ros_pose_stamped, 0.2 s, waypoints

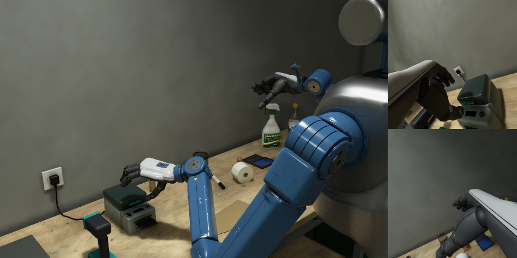R 729 -294 451, 62 52 -59, 75 -62 24, 136, tips 21 -15 175, 30 148 177, 6 149 178, -18 150 173, -40 147 146. L 798 297 183, 52 32 -79, -68 -41 -61, 79, tips 22 -16 177, 30 -116 178, 6 -117 178, -18 -118 173, -39 -120 155. Camera -402 1019 945, 72 -60 -35, -64 -76 -1
right_pose: {position: {x: 0.7289, y: -0.2945, z: 0.4515}, orientation: {x: -0.781, y: -0.429, z: -0.445, w: 0.091}}
right_gripper: {position: 0.1363}
right_thumb: {thumb_x: 0.0212, thumb_y: -0.0155, thumb_z: 0.1753}
right_index: {index_x: 0.0299, index_y: 0.1484, index_z: 0.1770}
right_middle: {middle_x: 0.0056, middle_y: 0.1491, middle_z: 0.1780}
right_ring: {ring_x: -0.0178, ring_y: 0.1497, ring_z: 0.1727}
right_little: {little_x: -0.0399, little_y: 0.1470, little_z: 0.1459}
left_pose: {position: {x: 0.7979, y: 0.2974, z: 0.1834}, orientation: {x: -0.826, y: 0.463, z: -0.157, w: 0.281}}
left_gripper: {position: 0.0794}
left_thumb: {thumb_x: 0.0215, thumb_y: -0.0159, thumb_z: 0.1767}
left_index: {index_x: 0.0297, index_y: -0.1164, index_z: 0.1783}
left_middle: {middle_x: 0.0059, middle_y: -0.1168, middle_z: 0.1780}
left_ring: {ring_x: -0.0176, ring_y: -0.1178, ring_z: 0.1726}
left_little: {little_x: -0.0392, little_y: -0.1205, little_z: 0.1550}

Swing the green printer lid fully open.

right_pose: {position: {x: 0.7292, y: -0.2949, z: 0.4513}, orientation: {x: -0.780, y: -0.429, z: -0.446, w: 0.090}}
left_pose: {position: {x: 0.8008, y: 0.2985, z: 0.1784}, orientation: {x: -0.815, y: 0.456, z: -0.174, w: 0.311}}
left_gripper: {position: 0.0791}
left_thumb: {thumb_x: 0.0215, thumb_y: -0.0162, thumb_z: 0.1767}
left_index: {index_x: 0.0297, index_y: -0.1163, index_z: 0.1783}
left_middle: {middle_x: 0.0059, middle_y: -0.1166, middle_z: 0.1779}
left_ring: {ring_x: -0.0177, ring_y: -0.1176, ring_z: 0.1726}
left_little: {little_x: -0.0391, little_y: -0.1210, little_z: 0.1551}
